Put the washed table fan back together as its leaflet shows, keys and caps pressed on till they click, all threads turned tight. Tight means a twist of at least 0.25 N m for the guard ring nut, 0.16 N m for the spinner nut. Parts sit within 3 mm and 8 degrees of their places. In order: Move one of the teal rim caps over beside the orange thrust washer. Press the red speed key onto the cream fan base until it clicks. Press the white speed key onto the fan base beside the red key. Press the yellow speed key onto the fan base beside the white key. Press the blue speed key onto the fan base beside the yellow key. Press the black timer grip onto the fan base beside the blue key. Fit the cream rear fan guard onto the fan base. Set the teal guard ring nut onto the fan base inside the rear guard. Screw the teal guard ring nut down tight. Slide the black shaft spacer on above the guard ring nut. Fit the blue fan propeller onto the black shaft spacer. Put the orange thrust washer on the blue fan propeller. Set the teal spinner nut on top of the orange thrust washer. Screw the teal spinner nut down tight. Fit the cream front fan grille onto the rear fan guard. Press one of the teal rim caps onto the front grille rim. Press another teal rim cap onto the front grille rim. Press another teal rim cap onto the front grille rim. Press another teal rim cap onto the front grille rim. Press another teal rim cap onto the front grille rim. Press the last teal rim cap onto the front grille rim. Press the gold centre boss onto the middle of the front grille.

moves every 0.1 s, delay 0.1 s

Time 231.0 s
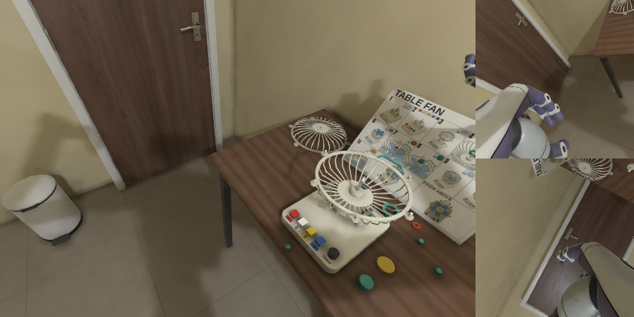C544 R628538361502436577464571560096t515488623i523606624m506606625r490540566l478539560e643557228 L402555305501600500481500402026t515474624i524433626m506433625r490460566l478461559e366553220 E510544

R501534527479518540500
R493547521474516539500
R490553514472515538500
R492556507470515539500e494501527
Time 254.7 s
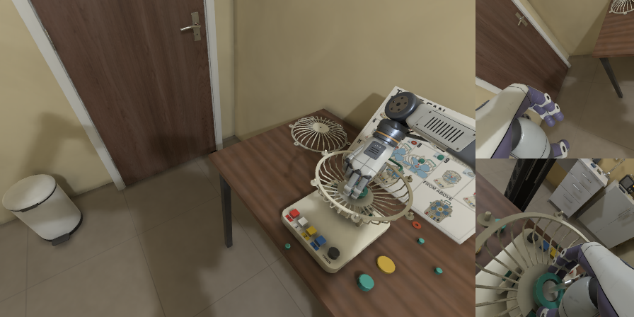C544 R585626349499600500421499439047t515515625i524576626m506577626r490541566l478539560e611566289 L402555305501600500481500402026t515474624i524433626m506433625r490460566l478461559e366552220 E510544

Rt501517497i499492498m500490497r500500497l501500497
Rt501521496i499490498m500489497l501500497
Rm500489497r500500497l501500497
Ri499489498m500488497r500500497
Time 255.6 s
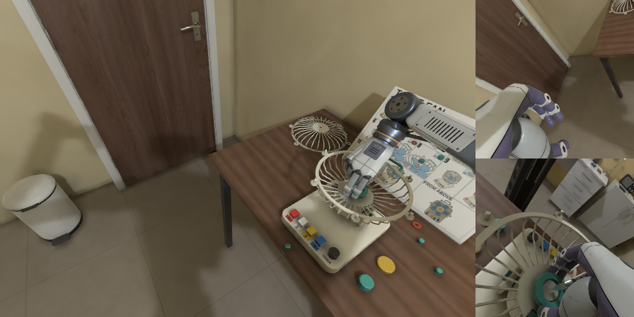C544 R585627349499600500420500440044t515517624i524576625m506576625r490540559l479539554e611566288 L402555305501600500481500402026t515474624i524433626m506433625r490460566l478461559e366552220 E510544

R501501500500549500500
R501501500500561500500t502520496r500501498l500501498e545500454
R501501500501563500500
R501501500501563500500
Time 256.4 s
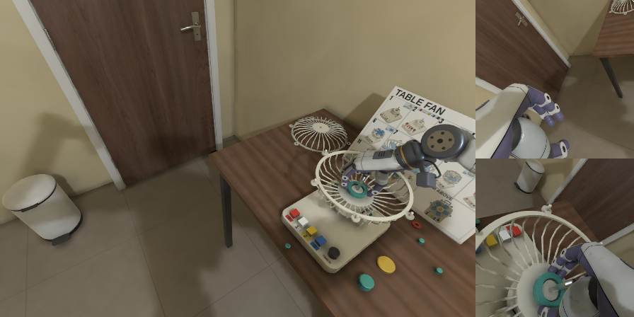C544 R585627349501600500422500562044t515517624i524576625m507576625r490542556l478542551e633563263 L402555305501600500481500402026t515474624i524433626m506433625r490460566l478461559e366552220 E510544

R501501500500540500500
R501501499500539500500e503496493
R501501499500539500500e501512496
R501501499500541500500
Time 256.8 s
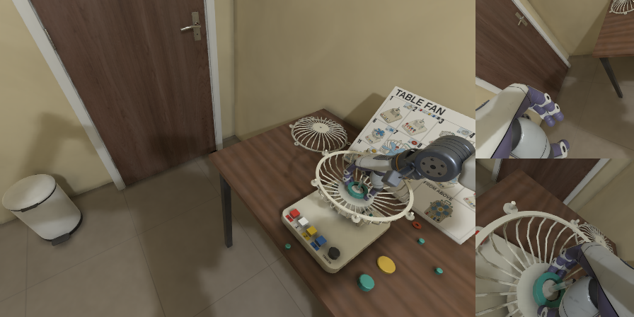C544 R585627349500600500462500593044t515517624i524576625m507576625r490543556l478542551e636558258 L402555305501600500481500402026t515474624i524433626m506433625r490460566l478461559e366552220 E510544

R501501500500545499500
R501501500501549499500
R501501500500555499500
R501501500500559500500
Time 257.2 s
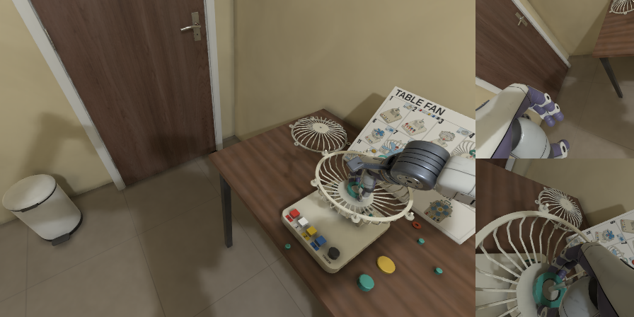C544 R585627349500600500520500598044t516517624i525576625m507576625r490543556l478542551e634563261 L402555305501600500481500402026t515474624i524433626m506433625r490460566l478461559e366552220 E510544

R501501500500562500500e470510543
R501500500500557499500t501513498i499493499m499492498
R500500500500536499500t500504500i500499500m500499500
Rt500499500i500502500m500502500
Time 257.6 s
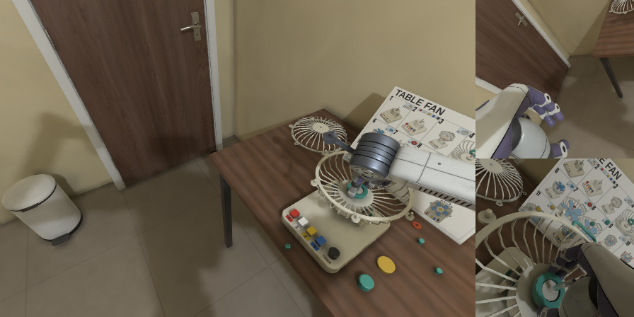C544 R585627349500600500583500555045t515515624i525576625m506576625r490543556l478542551e623568276 L402555305501600500481500402026t515474624i524433626m506433625r490460566l478461559e366552220 E510544

Rt500497500i500504500m501504500
Rt501495500i500507500m500507500r500500501l500500501
Rt500493500i500508500m500508500r500500503l501498503
Rt500495500i499506500r500499503l500499503
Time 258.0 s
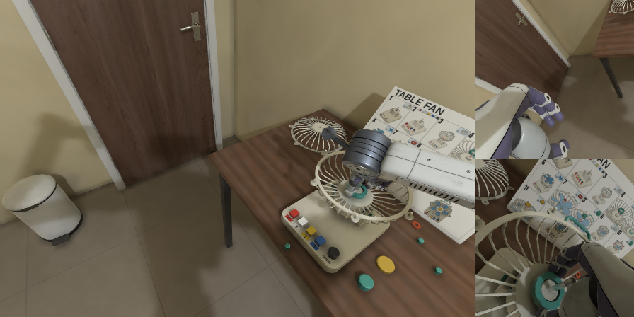C544 R585627349500600500584500554058t515510624i525583625m507583625r490542557l478541552e623568277 L402555305501600500481500402026t515474624i524433626m506433625r490460566l478461559e366552220 E510544

Rt500498500r500498506l501498505
R500500499500501500500r500499504
Rr500500504l500500503
R500500500500494500500r500500502l500500502
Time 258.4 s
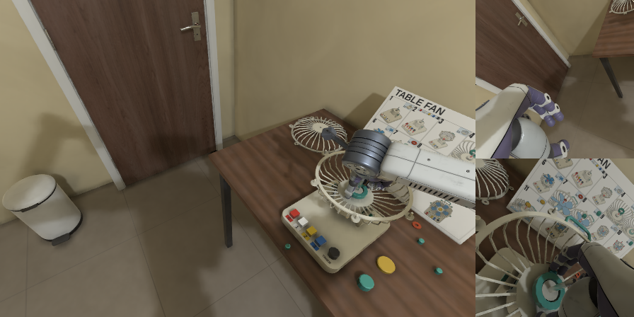C544 R585627349500600500585500553063t515508624i524585625m507585625r490541562l478539557e623568277 L402555305501600500481500402026t515474624i524433626m506433625r490460566l478461559e366552220 E510544

R500500501499473500500r500500502
R501500500499452500500r500500502l501500501e526489468
R501499499500440500500r500500502l501500501
R501497499501438501500
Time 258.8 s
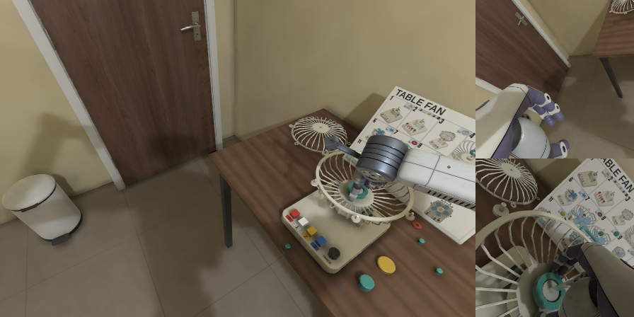C544 R585627349501600499558501581062t515508624i524586625m507585625r490541565l478540559e627566272 L402555305501600500481500402026t515474624i524433626m506433625r490460566l478461559e366552220 E510544

R500497499501443501500r500499501e520490466
R500498500501448501500e513486477
R499499500501453501500
R500499501500457501500
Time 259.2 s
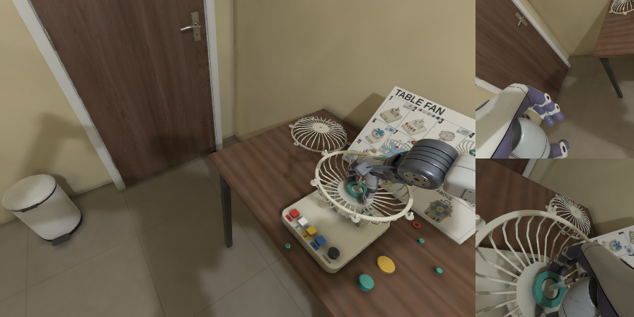C544 R585627349501600499490501599062t515508624i524586625m507585625r490540566l479539559e635562259 L402555305501600500481500402026t515474624i524433626m506433625r490460566l478461559e366552220 E510544

R500499501500460501500
R501499501500460501500
R500500501501460501500e496503508
R500499501501458501500
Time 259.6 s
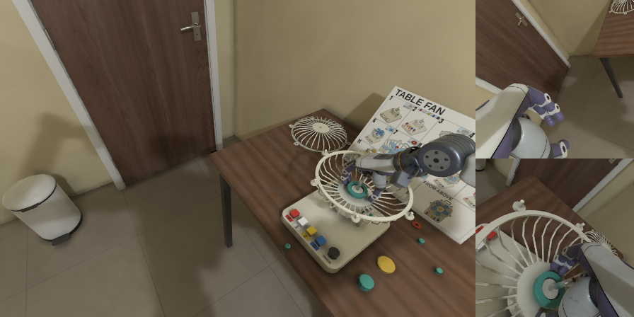C544 R585626349501600499441501581062t515508624i524586625m507585625r490540566l479539559e636561258 L402555305501600500481500402026t515474624i524433626m506433625r490460566l478461559e366552220 E510544

R500500500501455500500
R500500500500449500500
R499501500500443500500e474511539
R499501501500439500500
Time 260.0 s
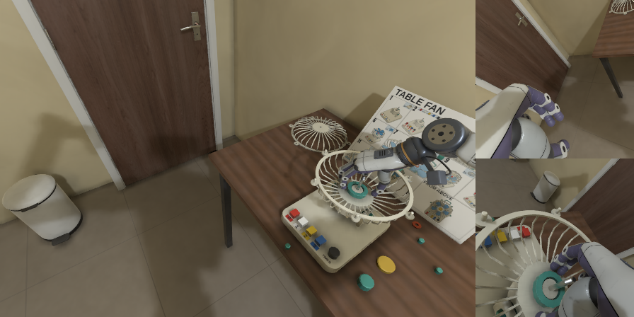C544 R586626349500600501406500534062t515508624i524586625m507585625r490540566l479539559e632564265 L402555305501600500481500402026t515474624i524433626m506433625r490460566l478461559e366552221 E510544

R499502500500437500500
R499502500499436500500e452501550
R500501500499445499500t500505500i500494500m500495500
R500499501499466499500
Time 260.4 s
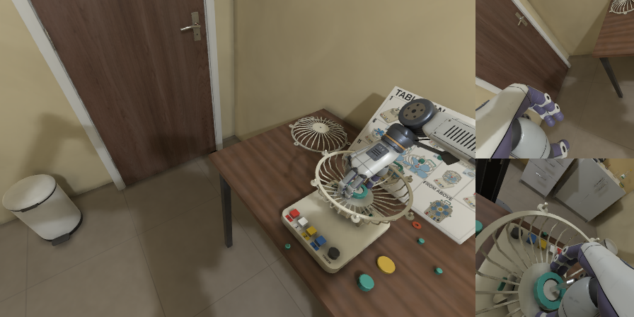C544 R585627349498600501411499455062t515508624i524585625m507585625r490540566l479539559e618567282 L402555305501600500481500402026t515474624i524433626m506433625r490460566l478461559e366552220 E510544

Rt500505500m500495500
Rt500504500i500495500m500495500
Rt500504500i500495500m500495500
Rt499504500i500495500m500495500
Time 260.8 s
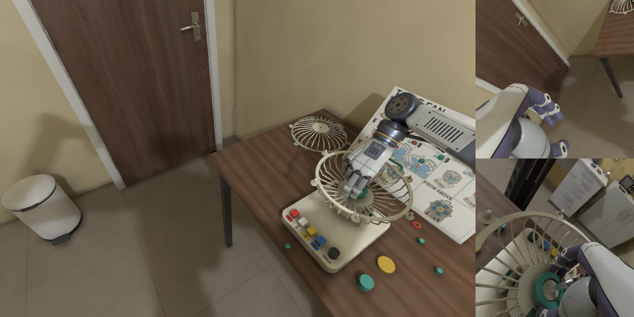C544 R585627349499600500421499439049t516514624i524578625m507579625r490540566l479539559e611566289 L402555305501600500481500402026t515474624i524433626m506433625r490460566l478461559e366552220 E510544

Rt500499500i500501500m499500500
Rt500506499i500498500m500497499r500500499
R501500500t501514498i499494499m500494498r500500497l500500498
Rt501521496i499489498m500490497
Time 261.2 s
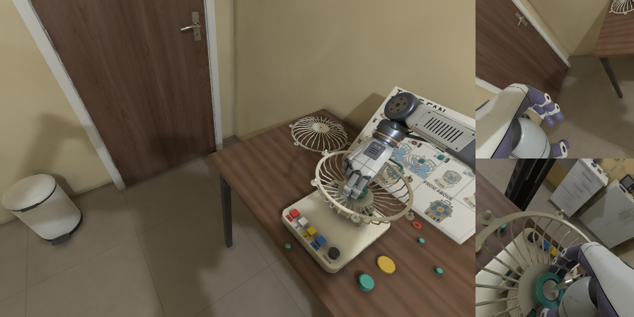C544 R585627349499600500421500439046t515516624i524578625m506577625r490540565l479539559e611566289 L402555305501600500481500402026t515474624i524433626m506433625r490460566l478461559e366552220 E510544

Rt501519497r500500497l501500497
Rt501519497i499488499m500489498r500500497
Rl501501498
Rr500500497l500500498
Rt501520496i499489498l500500498
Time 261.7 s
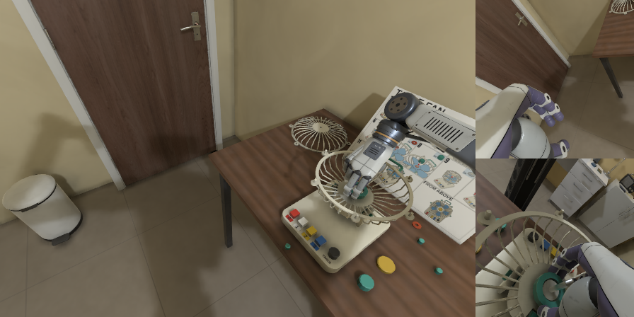C544 R585627349499600500421500439045t515517624i524576626m506576625r490540561l479540555e611566289 L402555305501600500481500402026t515474624i524433626m506433625r490460566l478461559e366552220 E510544

R501500500500501500500r500501497l500500498
R501501500500518500500
R501501500500540500500t502520496r500501498l500501498
R501501500501557500500e545499457
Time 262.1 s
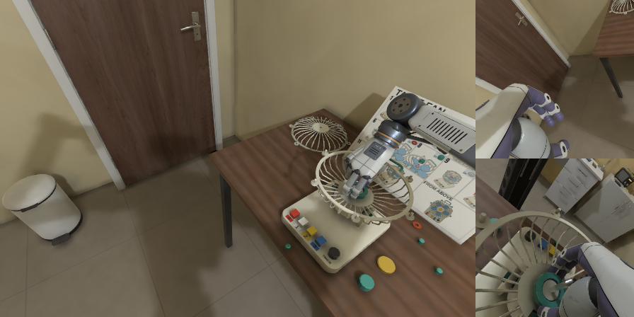C544 R585627349500600500414500449045t515517624i524576625m506576625r490541558l479540553e612566288 L402555305501600500481500402026t515474624i524433626m506433625r490460566l478461559e366552220 E510544

R501501500501562500500r500501498
R501501500501563500500
R501501500500562500500r500501499l500501499e534491452
R501501500501555501500e525483463
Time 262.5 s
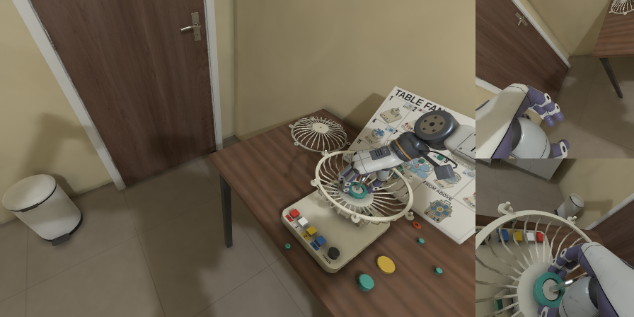C544 R585627349501600500406501534044t515517624i524576625m507576625r490542556l478541551e630565267 L402555305501600500481500402026t515474624i524433626m506433625r490460566l478461559e366552220 E510544

R501501500501548500500r499502499
R501501500501542500500
R501501500500540500500
R501501499500538500500
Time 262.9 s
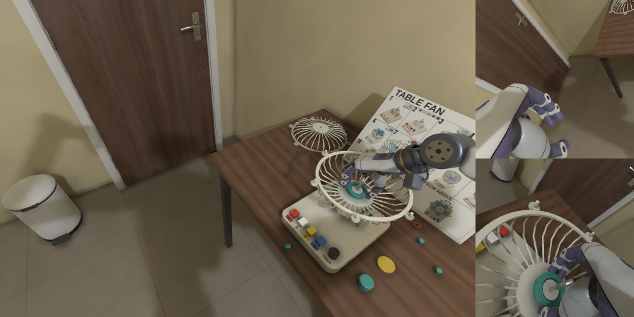C544 R585627349501600500440500580044t515517624i524576625m507576625r489543556l478542551e635559259 L402555305501600500481500402026t515474624i524433626m506433625r490460566l478461559e366552220 E510544

R501501499500537500500e502501494
R500501499500538500500e500514498
R501501500500544500500e498525501
R501501500500549500500
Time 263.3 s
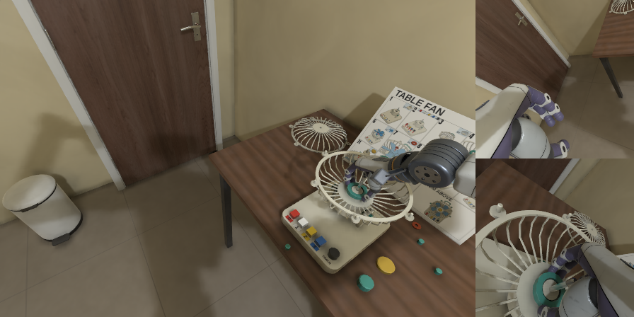C544 R585628349500600500478500598044t515517624i524576625m506576625r489543556l478542551e636560258 L402555305501600500481500402026t515474624i524433626m506433625r490460566l478461559e366552220 E510544

R501501500500554499500
R500501500500559499500
R500501500500562499500e473511541
R501501500500563500500t502518497i498490499m500491498
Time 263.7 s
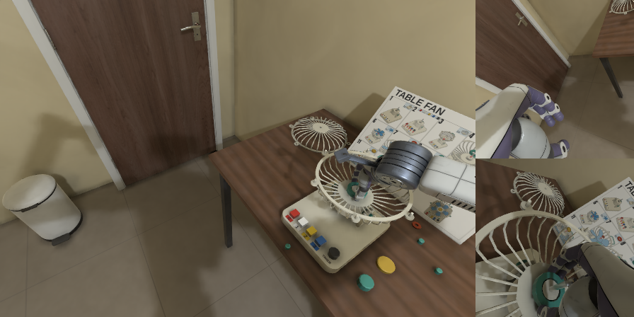C544 R585627349500600500555500583044t516517624i524576625m507576625r489543556l478542551e629568268 L402555305501600500481500402026t515474624i524433626m506433625r490460566l478461559e366552220 E510544

R500500500500547499500t501508499i499496499m500496499
R500500500500525499500t500499500i500501500m500501500
Rt500498500i500503500m500503500
Rt500496500i500505500m500505500
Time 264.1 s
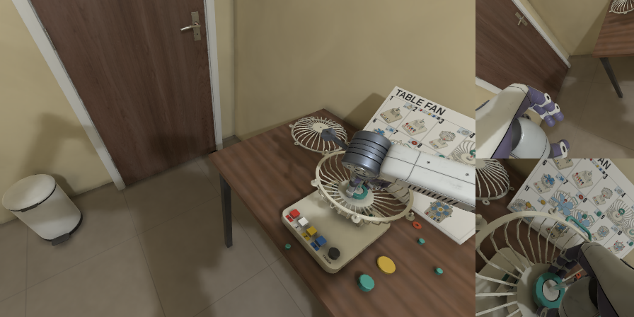C544 R585627349501600500585499553048t515514624i524578625m507578626r489543556l478542551e623570276 L402555305501600500481500402026t515474624i524433626m506433625r490460566l478461559e366552220 E510544

Rt500493500i500509500m500509500r500499502l500499501
Rt500493500i500506500m500507500r500498506l501498505
Rt500496500m500504500r500499504l500499504
R500500500499499500500r501497504l501498504
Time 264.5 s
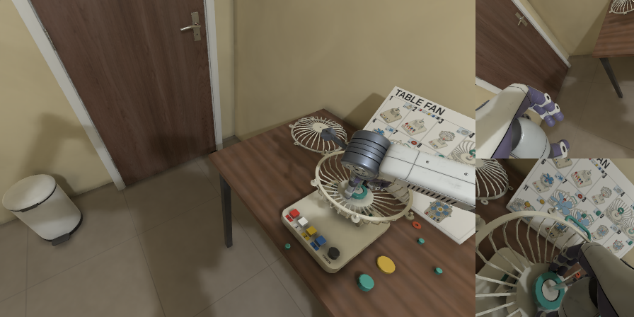C544 R585627349501600500585499553062t515508624i524585625m507585626r490542559l478540554e623570277 L402555305501600500481500402026t515474624i524433626m506433625r490460566l478461559e366552220 E510544

R500500500499484500500t500501500r501498504l501498503e510493490
R500501500500462501500l501499503
R501500500500445501500r500500502
R501498499500438501500r500500502l500500501e530487457
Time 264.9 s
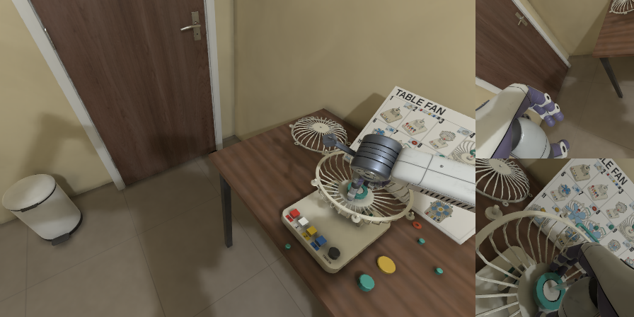C544 R585627349500600499558500581062t515508624i524585625m507585625r491540564l479539558e629567269 L402555305501600500481500402026t515474624i524433626m506433625r490460566l478461559e366552220 E510544

R501498499500440500500l500500501
R500498499501445500500l500500501e516485473
R499499500501450501500r499501501
R500499500500455501500
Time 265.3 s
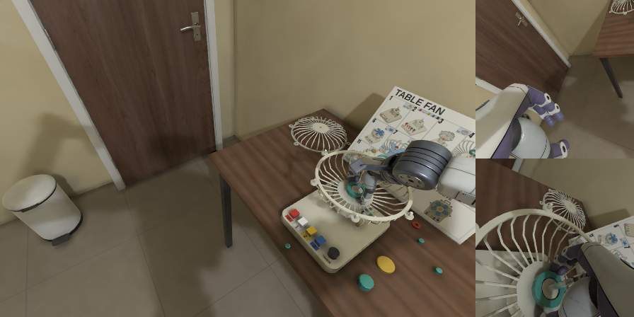C544 R585627349501600499490501599062t515508624i524585625m507586626r490540566l479539559e635563258 L402555305501600500481500402026t515474624i524433626m506433625r490460566l478461559e366552220 E510544

R501499501500458501500
R501500501500460501500
R500500501501460501500e497503506
R500500500501459501500
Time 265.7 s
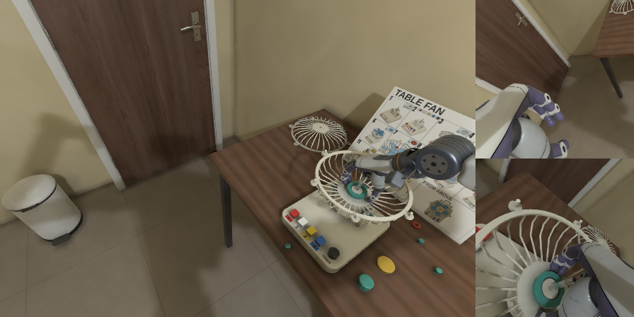C544 R585627349501600500441501581062t515508624i524585625m507586626r490540566l478539559e635562258 L402555305501600500481500402026t515474624i524433626m506433625r490460566l478461559e366552220 E510544

R499499500501458501500e491506517
R500500500500452501500
R500500501500446500500
R499501501500440500500
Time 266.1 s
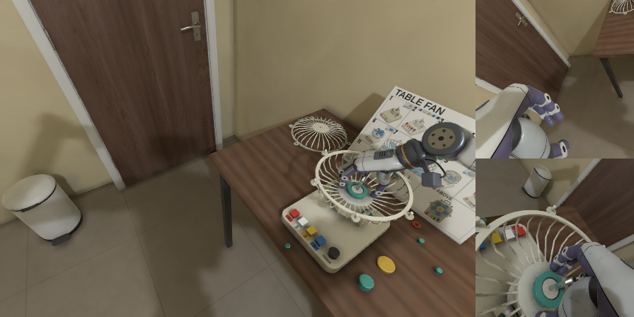C544 R586627349500600501409500542062t515508624i524585625m507586626r490540566l478539559e633564263 L402555305501600500481500402026t515474624i524433626m506433625r490460566l478461559e366552221 E510544

R499502500500438500500e462505550
R499502500499437500500
R500501500499438499500t500503500i500496500m500496500
R499500500499455499500t500505500i500495500m500495500
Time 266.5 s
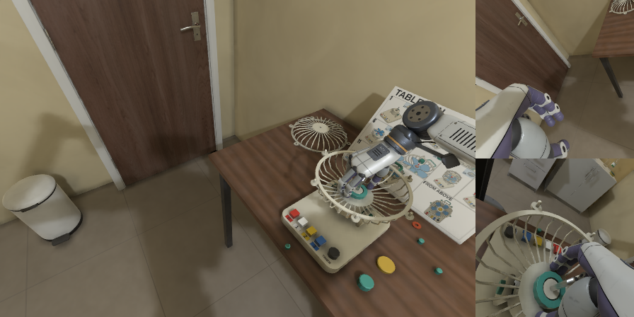C544 R585627349499600501406499465062t515508624i524585625m507586626r490540566l478539559e620567280 L402555305501600500481500402026t515474624i524433626m506433625r490460566l478461559e366552220 E510544

R500499500499476499500i500495500m500495500
Rt499504500i500495500m500495500
R502500499t499504500i500495500m500495500
Rt500504500i500495500m500494500
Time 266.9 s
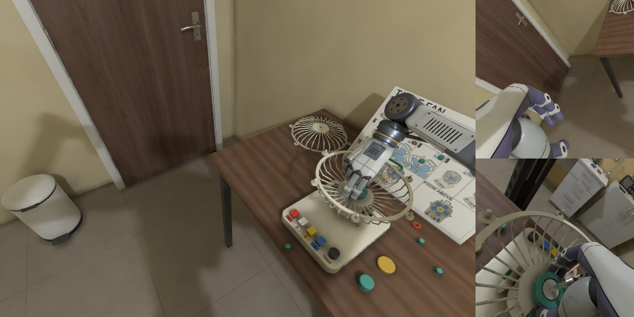C544 R585627349499600500421499438050t515514624i524579625m507579626r490540566l478539559e611567289 L402555305501600500481500402026t515474624i524433626m506433625r490460566l478461559e366552220 E510544

Rt500504500i499500500m500500499
Rt500502500i500499500m500498499
Rt501509498i499495499m500495498r500500498l501501499
Rt501516497i499490498m499490498r500500497l501500497
Rt501519496i499489498m499488497l501500497
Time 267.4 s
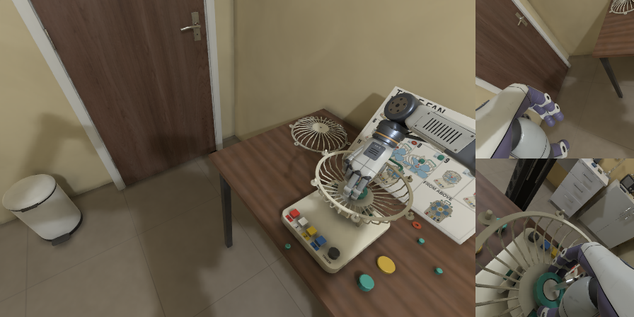C544 R585627349499600500421500438047t515516624i524578625m507578625r490540566l479539559e611567289 L402555305501600500481500402026t515474624i524433626m506433625r490460566l478461559e366552220 E510544

Rt501519496i499488498r500500497l501500497
Rr500500497
Rl500500498
Rr500500497l500500498
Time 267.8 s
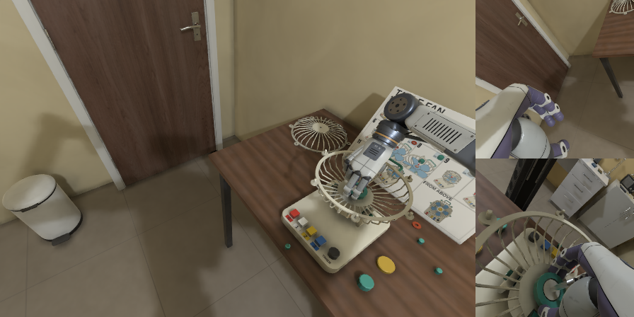C544 R585627349500600500421499438044t515518624i524576625m506577625r490540561l479539555e611567289 L402555305501600500481500402026t515474624i524433626m506433625r490460566l478461559e366552220 E510544

hold
R500500500501509500500r500501497l500501498
R500501500501529500500e525499479
R500501500500549500500
R501501500500560500500m500489498r500501498l500501499
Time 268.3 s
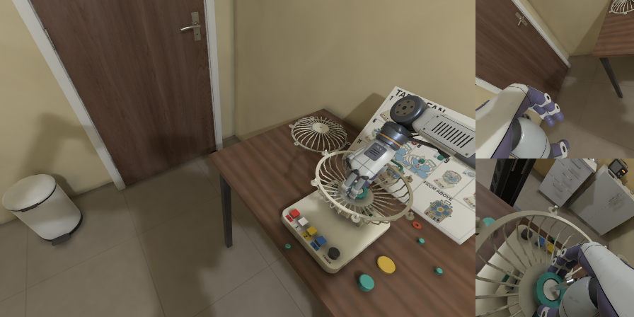C544 R585628349500600500406500465044t515517624i524576625m506577625r490541558l478540552e618567282 L402555305501600500481500402026t515474624i524433626m506433625r490460566l478461559e366552220 E510544

R501501500500563500500e543497449
R501501501501563500500
R501501501501559500500r500502499l500501499e529486459
R501501500501552501500e521482468
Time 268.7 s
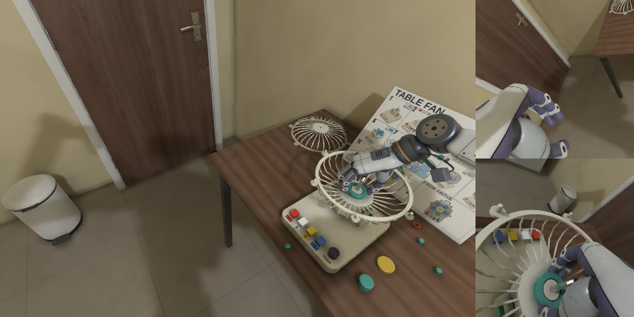C544 R585628349501600500406501534044t515517624i524576625m506577625r490541556l478541551e629566269 L402555305501600500481500402026t515474624i524433626m506433625r490460566l478461559e366552220 E510544

R502501500501545500500
R502501500501541500500
R501501500500539500500
R501501500500538500500e503496494
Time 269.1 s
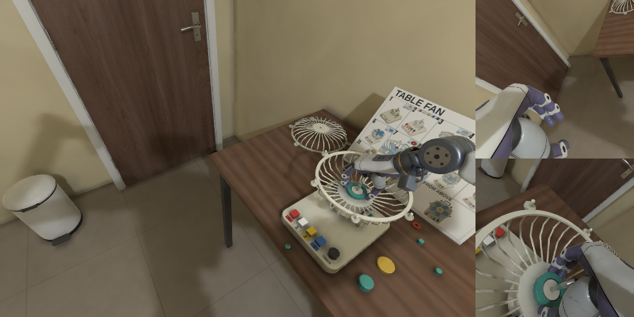C544 R585628349500600500440500580044t515517624i524576625m506577625r490543556l478542551e635560259 L402555305501600500481500402026t515474624i524433626m506433625r490460566l478461559e366552220 E510544

R501501500500537500500e501508497
R501501500500540499500
R501501500500544500500
R501501500500549500500
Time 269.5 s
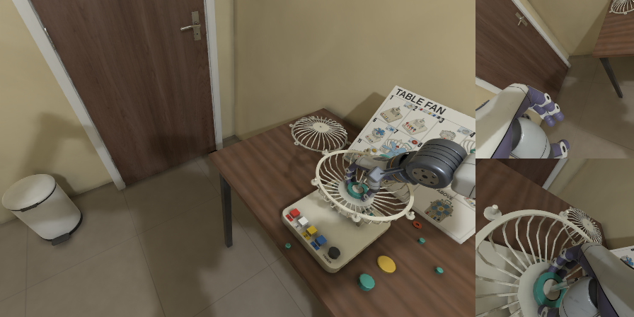C544 R585627349500600500486500599044t515517624i524576625m506577625r490543556l478542551e636560258 L402554305501600500481500402026t515474624i524433626m506433625r490460566l478461559e366552221 E510544

R501501500500555500500
R501501500500559499500
R501501500500563499500
R501501500500558499500
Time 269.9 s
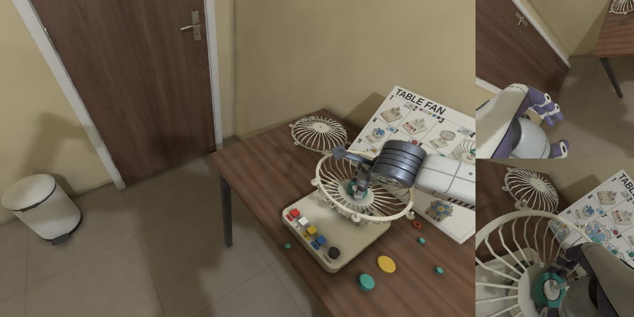C544 R585627349500600500561500579044t515517624i524576625m506577625r490543556l478542551e628566270 L402554305501600500481500402026t515474624i524433626m506433625r490460566l478461559e366552221 E510544

R501500500500539500500t499520497e477505528
R501500499499517500500
hold
hold
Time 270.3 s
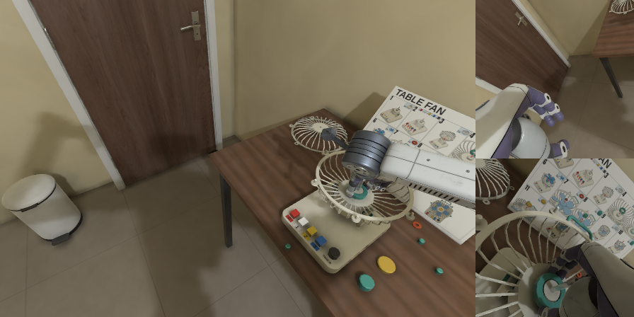C544 R585628349500600500585500553044t514517624i524575625m506576625r490543556l478542551e623567277 L402555305501600500481500402026t515474624i524433626m506433625r490460566l478461559e366552220 E510544

Ri498491499m500490498
Rt500509499i499496500m500495499
Rt500499500i500501500m499500500
Rt500497500i500502500m500502500
R501501499500500500500t500496500i500504500m500504500
Rt500492500i500508500m500509500r500498502l501499502
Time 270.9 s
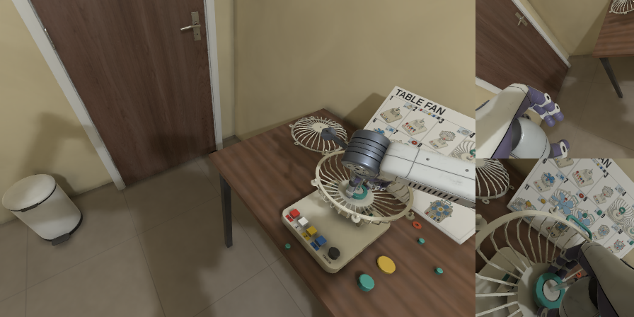C544 R585628349500600500585500553048t515515624i525577625m506578626r490543556l478542551e623567277 L402555305501600500481500402026t515474624i524433626m506433625r490460566l478461559e366552220 E510544

Ri499509500m500507500r500499504l500499503
Rt500496500i499510500r500497504l501498506
Ri499509500r500499506l500499504
Rm501501500r500499503l500500503
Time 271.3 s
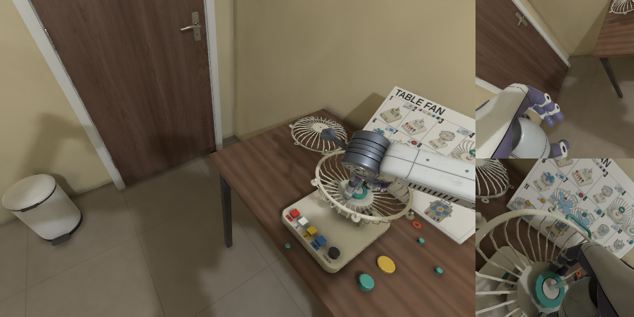C544 R585628349500600500585500553063t514507625i523586626m506585625r490541560l478540555e623567277 L402555305501600500481500402026t515474624i524433626m506433625r490460566l478461559e366552221 E510544

Rt501501500i500499500r500500502l500500502
R500500501500486500500i501497500r500500502
R499499501500464500500
R499499501500445500500i500498500r500500502l500500501
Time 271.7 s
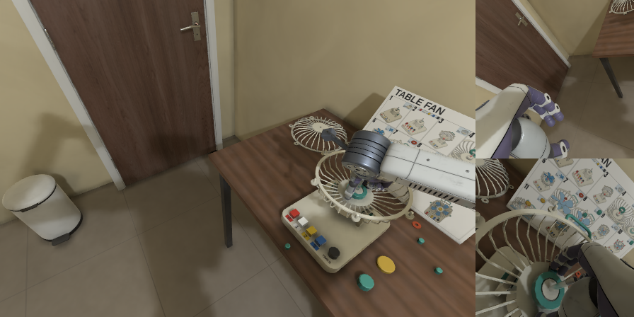C544 R586628349501600499579500561063t515508624i524587625m505585625r490540564l478540558e626567274 L402555305501600500481500402026t515474624i524433626m506433625r490460566l478461559e366552220 E510544

R500498500500438500500r500500502e530488457
R501498499500439501500
R500497499500444501500m500499500l501499501e518485470
R499499500500449501500
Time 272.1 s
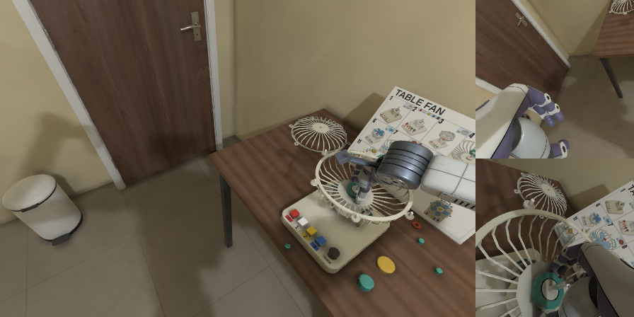C544 R585627349501600499516501599063t515508624i523585625m507586625r490540566l478540559e634563260 L402555305501600500481500402026t515474624i524433626m506433625r490460566l478461559e366552220 E510544

R500499501501454501500
R501500501501458501500e503492495
R501499500501460501500
R501499500500460501500
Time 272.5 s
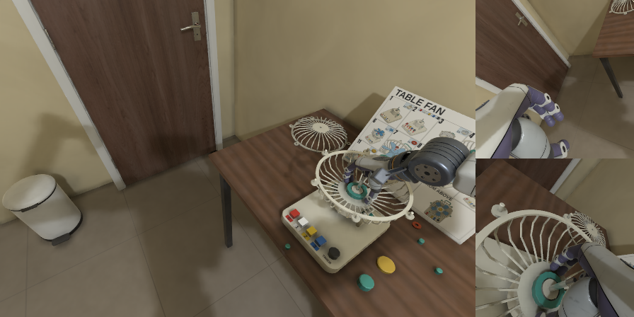C544 R585627349501600500465501594062t515508624i523585625m507585625r490540566l479539559e636560258 L402555305501600500481500402026t515474624i524433626m506433625r490460566l478461559e366552220 E510544

R500499500500459501500e494516510
R499500501500458501500e491523513
R499500501500452500500
R500501500500446500500
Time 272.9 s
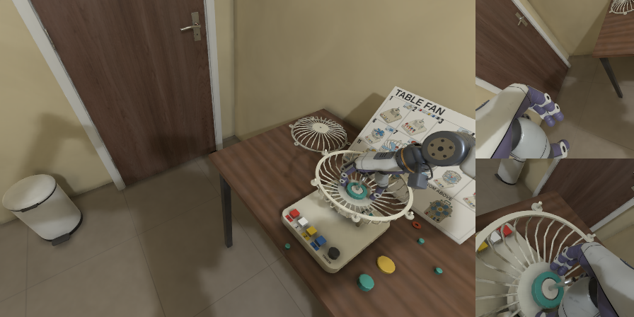C544 R585627349500600500418500558062t515508624i523585625m507585625r490540566l479539559e633566263 L402555305501600500481500402026t515474624i524433626m506433625r490460566l478461559e366552220 E510544

R500501500500441500500
R499502500500438500500
R499502501500437500500e456500551
R499501501500438500500t500502500i500498500m500498500
